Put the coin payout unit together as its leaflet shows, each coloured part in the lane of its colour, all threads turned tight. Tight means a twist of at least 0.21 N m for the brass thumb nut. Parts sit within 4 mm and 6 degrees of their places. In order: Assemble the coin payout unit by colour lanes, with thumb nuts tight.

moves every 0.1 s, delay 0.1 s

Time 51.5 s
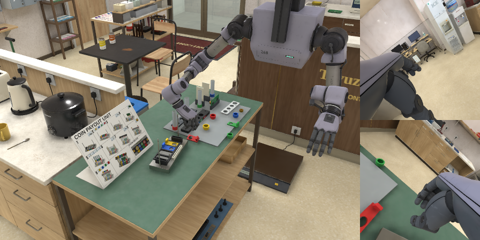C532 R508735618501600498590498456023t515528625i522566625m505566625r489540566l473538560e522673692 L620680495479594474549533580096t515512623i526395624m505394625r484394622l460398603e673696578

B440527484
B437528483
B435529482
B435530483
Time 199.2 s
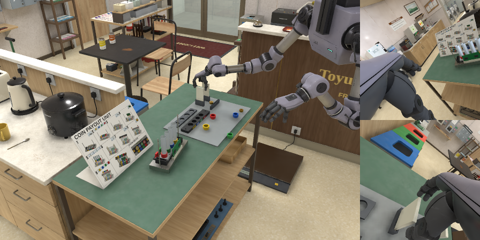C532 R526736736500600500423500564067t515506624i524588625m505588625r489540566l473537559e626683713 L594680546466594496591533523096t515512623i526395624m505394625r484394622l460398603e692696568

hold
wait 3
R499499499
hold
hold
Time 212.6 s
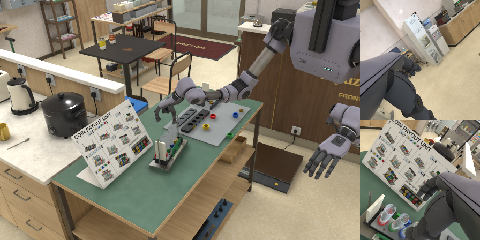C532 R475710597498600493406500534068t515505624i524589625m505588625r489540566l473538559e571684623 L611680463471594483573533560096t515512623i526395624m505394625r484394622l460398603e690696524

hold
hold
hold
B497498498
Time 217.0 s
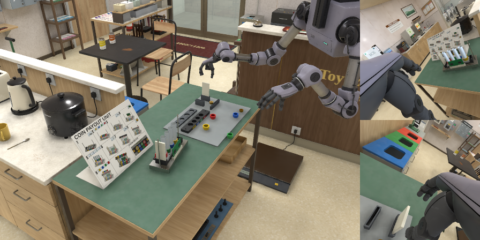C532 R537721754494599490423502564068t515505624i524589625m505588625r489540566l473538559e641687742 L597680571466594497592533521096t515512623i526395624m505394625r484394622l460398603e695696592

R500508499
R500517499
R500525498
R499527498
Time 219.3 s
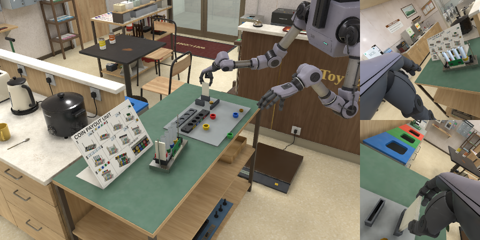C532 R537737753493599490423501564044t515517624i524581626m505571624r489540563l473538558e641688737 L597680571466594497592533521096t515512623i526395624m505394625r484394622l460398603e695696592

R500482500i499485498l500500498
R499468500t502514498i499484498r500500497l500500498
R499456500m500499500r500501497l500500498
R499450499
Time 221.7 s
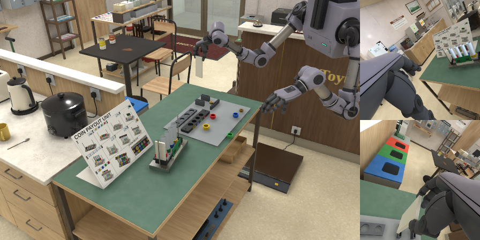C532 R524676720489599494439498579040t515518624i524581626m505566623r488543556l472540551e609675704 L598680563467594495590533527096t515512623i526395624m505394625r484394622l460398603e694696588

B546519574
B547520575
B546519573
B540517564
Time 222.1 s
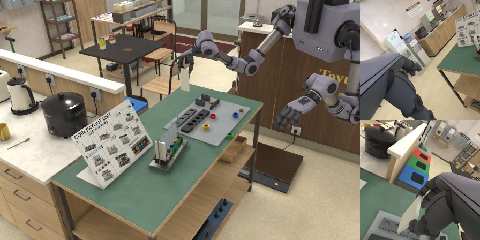C532 R499676666491599492423498563040t515518624i524581626m505566623r488543556l472540551e587675673 L606680530468594488582534546096t515512623i526395624m505394625r484394622l460398603e695696577

B533514554
B524510539
B515505523
hold
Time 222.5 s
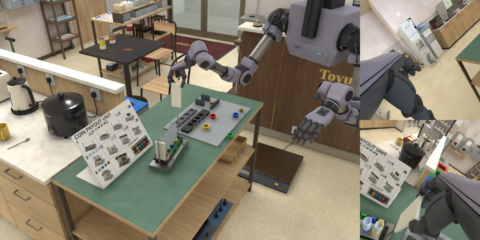C532 R489676625493599490414498550040t515518624i524581626m505566623r488543556l472540551e575675646 L616680508471594483574534558096t515512623i526395624m505394625r484394622l460398603e696696568

hold
hold
hold
hold
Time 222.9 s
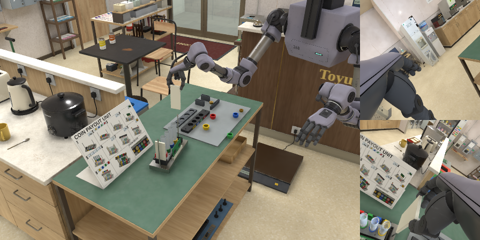C532 R488676622493599490413498549040t515518624i524581626m505566623r488543556l472540551e574675644 L617680507471594483573533560096t515512623i526395624m505394625r484394622l460398603e696696568

hold
hold
R500511500
R500524501
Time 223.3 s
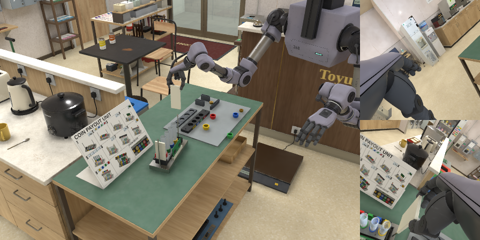C532 R488676622493599490413498549040t515518624i524581626m505566623r488543556l472540551e574675644 L617680507471594482573533560096t515512623i526395624m505394625r484394622l460398603e696696568

R501537501
R501543501500501501500
R501548501
R501551501
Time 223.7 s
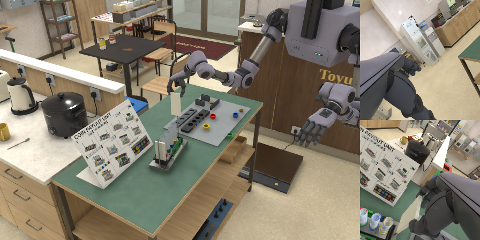C532 R488689622492599490413498549040t515518624i524581626m505566623r488543556l472540551e578680647 L617680507471594482573533560096t515512623i526395624m505394625r484394622l460398603e696696568

R501550501
R501548501500501501500
R501540501
R501533501
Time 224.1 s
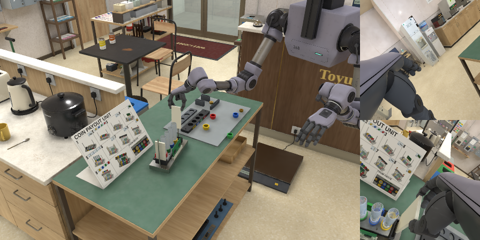C532 R488708623492599491413498550040t515518624i524581626m505566623r488543556l472540551e584685651 L617680507471594482573533560096t515512623i526395624m505394625r484394622l460398603e696696568

R500521501
R501514501
R500506500
hold
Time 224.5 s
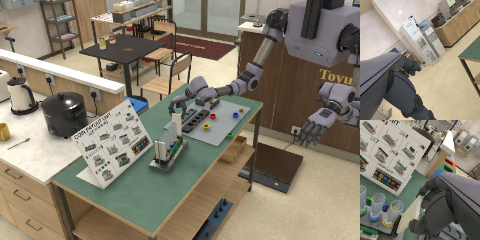C532 R488720623491599491414497551040t515518624i524581626m505566623r488543556l472540551e586686652 L617680507471594482573533560096t515512623i526395624m505394625r484394622l460398603e696696568

hold
Rt504515498
hold
hold
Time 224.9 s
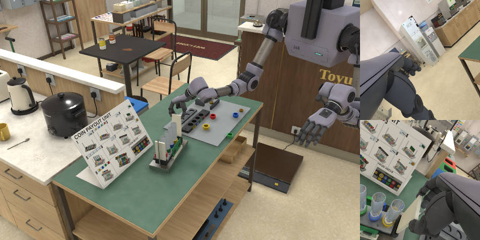C532 R488721623491599491414497551040t515518624i524581626m505566623r488543556l472540551e586686652 L617680507471594482573533560096t515512623i526395624m505394625r484394622l460398603e696696568

R500500501
hold
R500499501
Rt501515497
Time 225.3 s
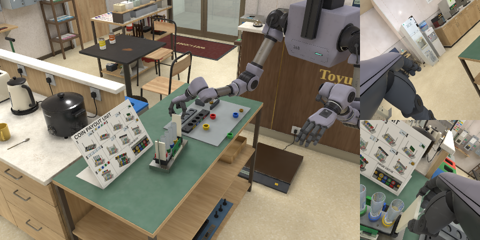C532 R488721623491599491414497551041t516518624i524581626m505566623r488543556l472540551e586686653 L617680507471594482573533560096t515512623i526395624m505394625r484394622l460398603e696696568

hold
R500500500
R500501500
R500503500500499500500
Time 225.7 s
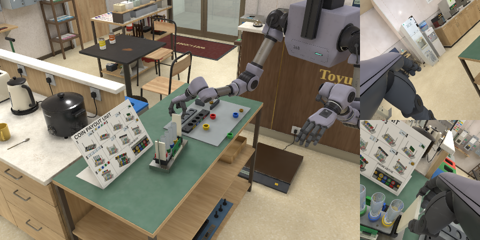C532 R488720624491599491414497551040t515518624i524581626m505566623r488543556l472540551e586686653 L617680507471594482573533560096t515512623i526395624m505394625r484394622l460398603e696696568

R500505500
R499506501501498500500
R499505501
R500504500
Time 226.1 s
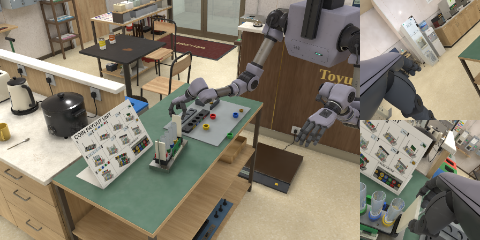C532 R488722624491599491413497549040t515518624i524581626m505566623r488543556l472540551e587687653 L617680507471594482573533560096t515512623i526395624m505394625r484394622l460398603e696696568

R500503500
R500503500
R500502500
hold
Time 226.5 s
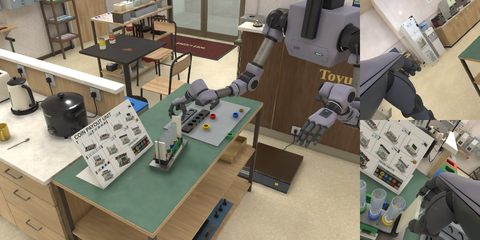C532 R488724624491599491413497549040t515518624i524581626m505566623r488543556l472540551e587687653 L617680507471594482573533560096t515512623i526395624m505394625r484394622l460398603e696696568

R501501499
hold
R501502500
R501503500
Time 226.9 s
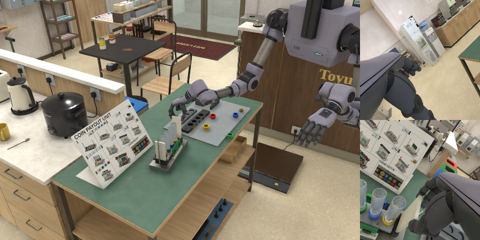C532 R488724623491599491413496549040t515518624i524581626m505566623r488543556l472540551e587687653 L617680507471594482573533560096t515512623i526395624m505394625r484394622l460398603e696696568

R500505500
R500500500
R501499501
hold
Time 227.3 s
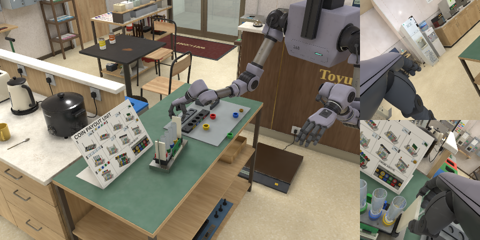C532 R488724623491599491413496549041t515518624i524581626m505566623r488543556l472540551e587687653 L617680507471594482573533560096t515512623i526395624m505394625r484394622l460398603e696696568

hold
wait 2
R501496500
R500493500
R499493499501501499500
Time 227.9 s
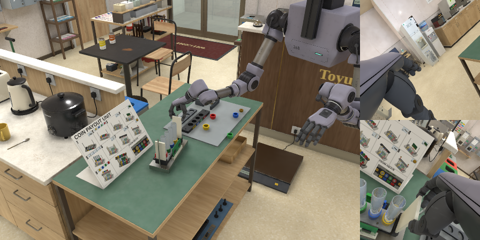C532 R489724624491599491413497549041t515518624i524581626m505566623r488543556l472540551e587687653 L617680507471594482573533560096t515512623i526395624m505394625r484394622l460398603e696696568

R498495499501502499500
hold
hold
hold
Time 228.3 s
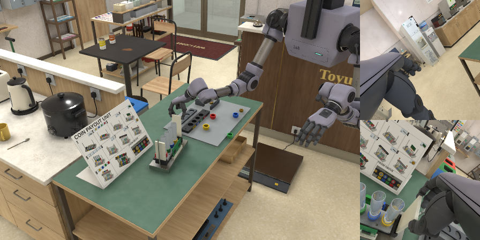C532 R488722623492599492414497550041t515518624i524581626m505566623r488543556l472540551e586686652 L617680507471594482573533560096t515512623i526395624m505394625r484394622l460398603e696696568

hold
hold
R500500499
hold
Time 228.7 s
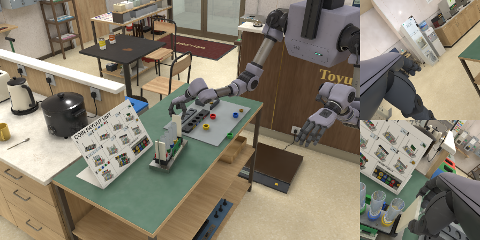C532 R488722623492599492413497550041t515518624i524581626m505566623r488543556l472540551e586686652 L617680507471594482573533560096t515512623i526395624m505394625r484394622l460398603e696696568

hold
hold
hold
R499502501
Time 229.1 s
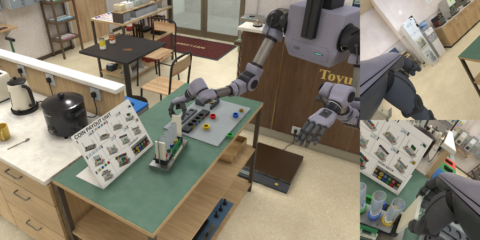C532 R488722623492599492413497550041t515518624i524581626m505566623r488543556l472540551e586686652 L617680507471594482573533560096t515512623i526395624m505394625r484394622l460398603e696696568

R499503501
R499504501
R500504501
R500503500
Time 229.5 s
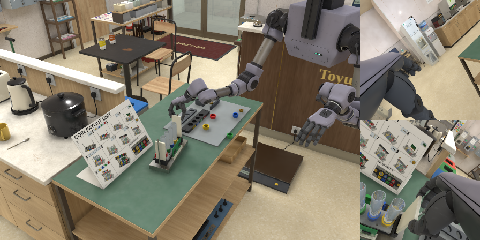C532 R488723623492599492413497550041t515518624i524581626m505566623r488543556l472540551e586686652 L617680507471594482573533560096t515512623i526395624m505394625r484394622l460398603e696696568

R500502500
R500501499
R501502500
hold
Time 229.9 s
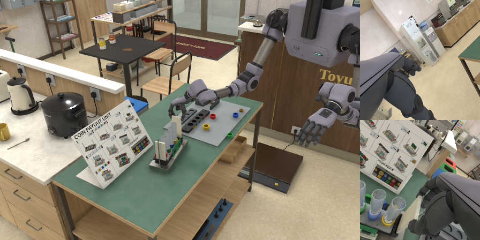C532 R488724623492599492413497550041t515518624i524581626m505566623r488543556l472540551e586686652 L617680507471594482573533560096t515512623i526395624m505394625r484394622l460398603e696696568

R501502500
R501504500
R501505500
R502500500
hold
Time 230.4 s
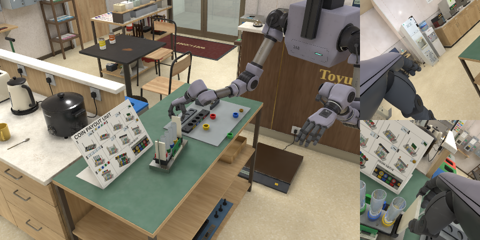C532 R488724623492599492413497550040t515518624i524581626m505566623r488543556l472540551e586686652 L617680507471594482573534560096t515512623i526395624m505394625r484394622l460398603e696696568

hold
hold
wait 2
R501498499
R501496499499500501500
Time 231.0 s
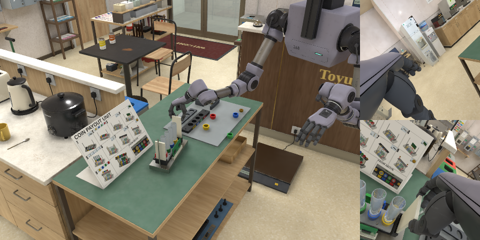C532 R488724623492599492413497550040t515518624i524581626m505566623r488543556l472540551e586686652 L617680507471594482573533560096t515512623i526395624m505394625r484394622l460398603e696696568

R500495500498500501500
R499495500498501501500
R499497500
hold
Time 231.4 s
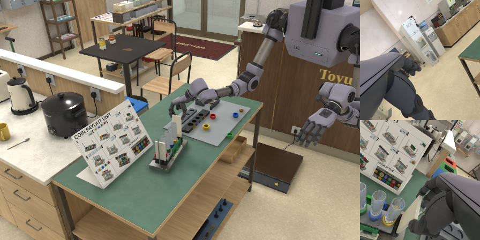C532 R488722623491599490414497551040t515518624i524581626m505566623r488543556l472540551e587687653 L617680507471594482573533560096t515512623i526395624m505394625r484394622l460398603e696696568

hold
hold
hold
R500500500501499500500
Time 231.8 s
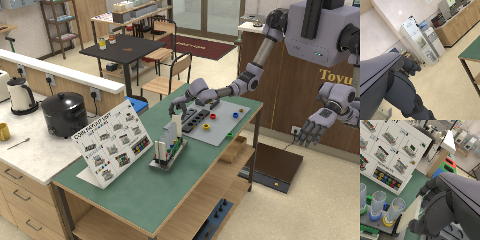C532 R488722623491599490414497551040t515518624i524581626m505566623r488543556l472540551e587687653 L617680507471594482573533560096t515512623i526395624m505394625r484394622l460398603e696696568

R499501501
R499501501501499500500
R499502500501500500500
R500502500
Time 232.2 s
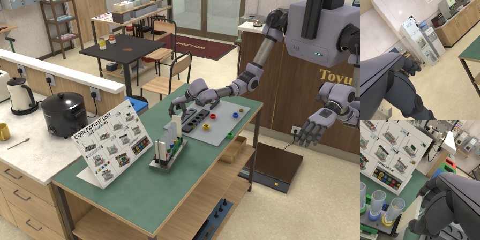C532 R488722624491599491413496550040t515518624i524581626m505566623r488543556l472540551e587686653 L617680507471594482573533560096t515512623i526395624m505394625r484394622l460398603e696696568

R500503499
R500503500
R500502500
hold
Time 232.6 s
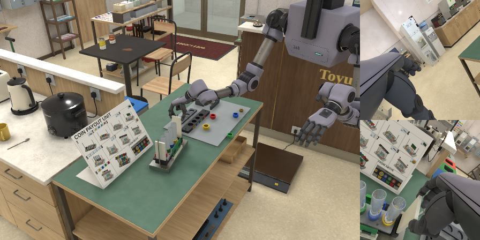C532 R488724623491599492413496550040t515518624i524581626m505566623r488543556l472540551e587686652 L617680507471594482573533560096t515512623i526395624m505394625r484394622l460398603e696696568

R501501500
R501502500
R501503500
R501504500
R501500500
hold
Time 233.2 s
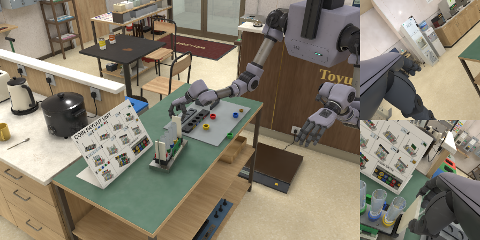C532 R488724623490599492414496550040t515518624i524581626m505566623r488543556l472540551e587687653 L617680507471594482573533560096t515512623i526395624m505394625r484394622l460398603e696696568

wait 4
R501500500
R501499500
R501498500
hold
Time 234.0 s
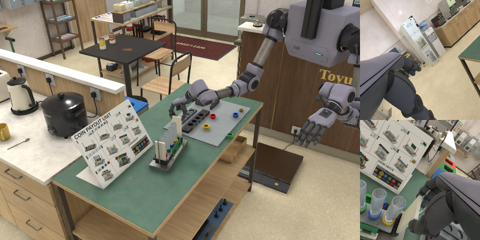C532 R489724623491599492414496550040t515518624i524581626m505566623r488543556l472540551e587687652 L617680507471594482573533560096t515512623i526395624m505394625r484394622l460398603e696696568

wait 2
R499499500
R498499500
R498500500
hold
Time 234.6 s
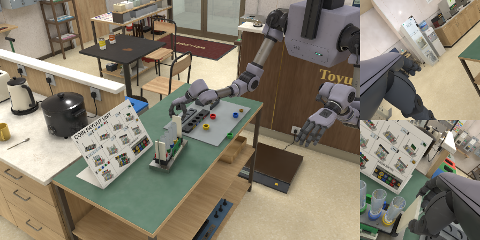C532 R488723623491599492414496550041t515518624i524581626m505566623r488543556l472540551e587686652 L617680507471594482573533560096t515512623i526395624m505394625r484394622l460398603e696696568

R499500500
hold
hold
hold
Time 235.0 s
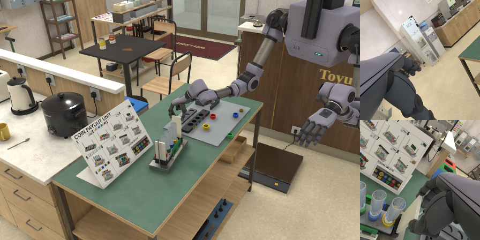C532 R488723623491599492414496550041t515518624i524581626m505566623r488543556l472540551e586686652 L617680507471594482573533560096t515512623i526395624m505394625r484394622l460398603e696696568

hold
R501501500
hold
R501501499
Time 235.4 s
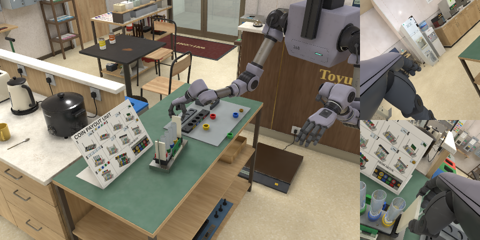C532 R488723623491599492414496550041t515518624i524581626m505566623r488543556l472540551e587686652 L617680507471594482573533560096t515512623i526395624m505394625r484394622l460398603e696696568

R500501499
hold
R500501500
R501501500
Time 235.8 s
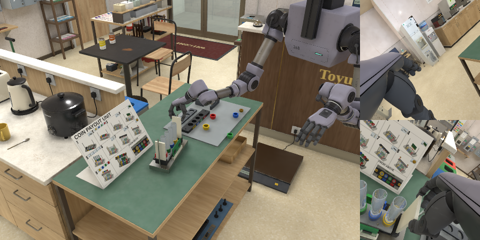C532 R488724623491599492414496550041t515518624i524581626m505566623r488543556l472540551e587686652 L617680507471594482573533560096t515512623i526395624m505394625r484394622l460398603e696696568

R501501500
R501501500
R500501500
R500501500
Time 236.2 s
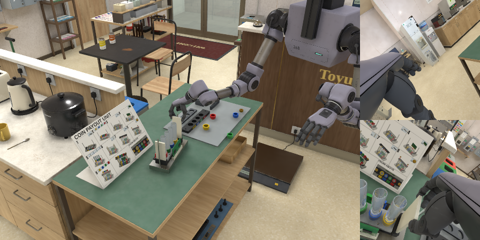C532 R489724623491599492414496550041t515518624i524581626m505566623r488543556l472540551e587687652 L617680507471594482573533560096t515512623i526395624m505394625r484394622l460398603e696696568

R500501500
R500501500
R500501500
R500501500
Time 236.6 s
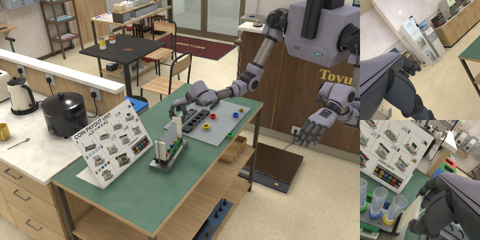C532 R489725623491599492414496550041t515518624i524581626m505566623r488543556l472540551e587687652 L617680507471594482573533560096t515512623i526395624m505394625r484394622l460398603e696696568

R500501500
hold
hold
hold
R499501500499500499500
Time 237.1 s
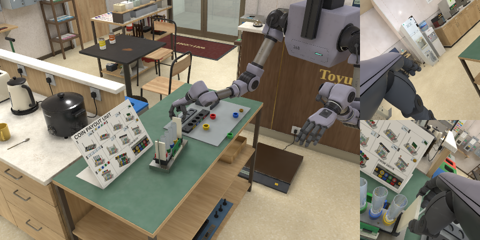C532 R489725623491599492414496550041t515518624i524581626m505566623r488543556l472540551e587687652 L617680507471594482573533560096t515512623i526395624m505394625r484394622l460398603e696696568

R498502501
R498504501499500498500
R498504501
R498504501499500499500
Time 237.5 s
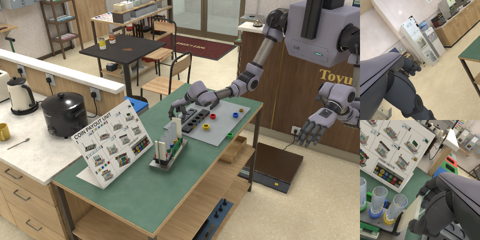C532 R488727623493599491413498550041t515518624i524581626m505566623r488543556l472540551e586686653 L617680507471594482573533560096t515512623i526395624m505394625r484394622l460398603e696696568

R498504501499500499500
R499505501499500499500
R499505500
R500506500
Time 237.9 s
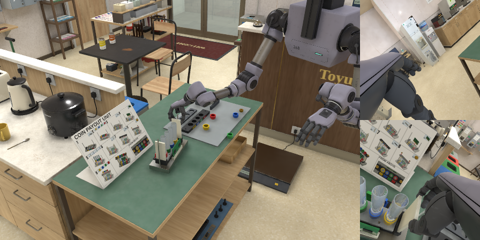C532 R487728623494599489413500550041t515518624i524581626m505566623r488543556l472540551e585686653 L617680507471594482573533560096t515512623i526395624m505394625r484394622l460398603e696696568

R500506500
R500506500
R500505500
R500504500
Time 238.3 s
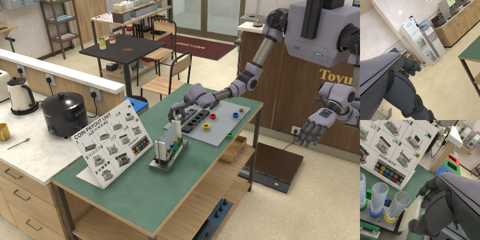C532 R487731624494599489413500550041t515518624i524581626m505566623r488543556l472540551e585686653 L617680507471594482573533560096t515512623i526395624m505394625r484394622l460398603e696696568

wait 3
Rt501507499i499492499
Rt499500500i500499500
Rt500499500i500501500m500501500
Ri500501500
Rt501500500i500501500m500502500
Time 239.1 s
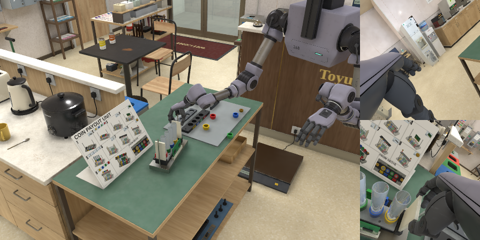C532 R487732624494599489413500550044t514516624i524582626m505567623r488543556l472540551e585686653 L617680507471594482573533560096t515512623i526395624m505394625r484394622l460398603e696696568

Rt500499500i500501500m500502500
R500500500t500495500i500505500m500506500
Rt500491500i501508500m500514501r500498504l500499504
Rt500490500i501510500m500518502r500497506l501497505
R500500500m500514502r500498507l501498506
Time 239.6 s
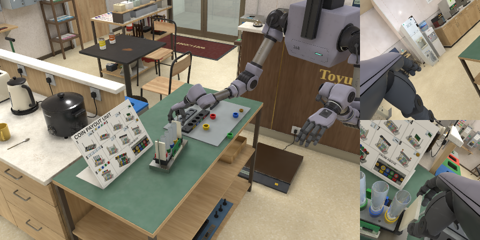C532 R487732624494599489413500550055t515511624i524588626m505574624r488542557l472540552e585686653 L617680507471594482573533560096t515512623i526395624m505394625r484394622l460398603e696696568

Ri500502500m500508501r500499505l500499505
Ri500499500r500500504
Ri500498500
Ri500497500
